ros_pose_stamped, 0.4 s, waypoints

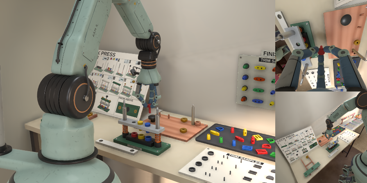R 442 -84 140, 1 0 -100, 55 -83 0, 16, tips 0 -16 146, 15 8 146, -14 7 146. Base. Camera -826 -506 610, 89 33 -30, 34 -94 -3
pose: {position: {x: 0.4417, y: -0.0836, z: 0.1400}, orientation: {x: -0.958, y: -0.288, z: -0.006, w: 0.001}}
gripper: {position: 0.0160}
thumb: {thumb_x: 0.0000, thumb_y: -0.0156, thumb_z: 0.1458}
index: {index_x: 0.0145, index_y: 0.0079, index_z: 0.1461}
middle: {middle_x: -0.0140, middle_y: 0.0074, middle_z: 0.1462}
base: {forward: 0.0000, left: 0.0000, turn_left: 0.000}

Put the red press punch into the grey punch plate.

pose: {position: {x: 0.3707, y: -0.0472, z: 0.1677}, orientation: {x: -0.996, y: -0.089, z: -0.002, w: 0.008}}
gripper: {position: 0.0015}
thumb: {thumb_x: 0.0000, thumb_y: -0.0070, thumb_z: 0.1419}
index: {index_x: 0.0017, index_y: 0.0012, index_z: 0.1392}
middle: {middle_x: -0.0010, middle_y: 0.0006, middle_z: 0.1392}
base: {forward: -0.0004, left: 0.0002, turn_left: 0.000}
